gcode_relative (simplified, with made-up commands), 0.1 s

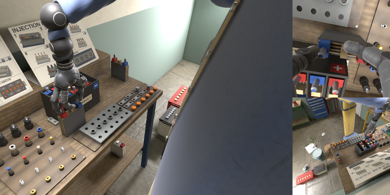R 674 -219 981, -1 0 -100, -1 100 0, 64, tips 0 -49 177, 15 13 172, -15 61 178. Base. Camera 133 282 1565, 29 -74 -61, -90 -43 9

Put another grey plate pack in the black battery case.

G91 G1 X0.0 Y0.3 Z14.2 A0.0 B0.0 C0.0 S49.1
